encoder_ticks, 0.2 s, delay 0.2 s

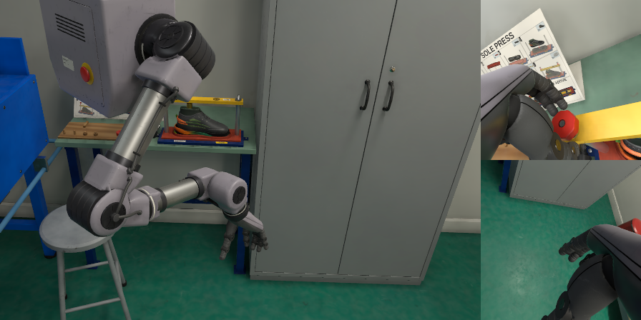R joints -50 6 130 0 -60 0, 142 -299 883, -28 -9 -96, 96 6 -29, 96, tips 15 -12 123, 26 105 124, 5 106 125, -16 106 122, -40 102 103. L joints 15 21 86 -11 -84 63, 511 506 990, 1 -1 -100, -41 -91 1, 46, tips 15 -17 124, 23 -77 126, 5 -77 125, -11 -40 66, -27 -38 59. Torso joints 599. Base. Camera -503 -903 1691, 63 59 -51, 70 -71 4
1475,2116,3531,2046,1370,2047,96,15,-12,123,26,105,124,5,106,125,-16,106,122,-40,102,103,2221,2290,3025,1919,1092,2766,46,15,-17,124,23,-77,126,5,-77,125,-11,-40,66,-27,-38,59,599,0,0,2048

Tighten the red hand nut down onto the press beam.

1475,2117,3531,2048,1370,2048,96,15,-12,123,26,105,124,5,106,125,-16,106,122,-40,102,103,2425,2215,2726,1778,866,3226,36,15,-22,124,22,-72,126,5,-72,125,-11,-40,66,-27,-38,59,599,0,0,2048
